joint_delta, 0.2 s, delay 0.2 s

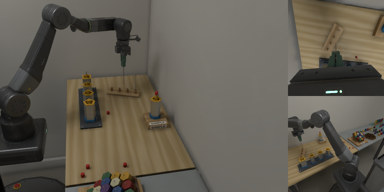R joints -35 45 52 0 83 21, 611 299 1011, 0 0 -100, 23 -97 0, 3. Torso joints 410. Base. Camera 391 -1177 1672, 20 84 -50, 98 -21 4

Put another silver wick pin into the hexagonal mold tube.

R500368648503489499497
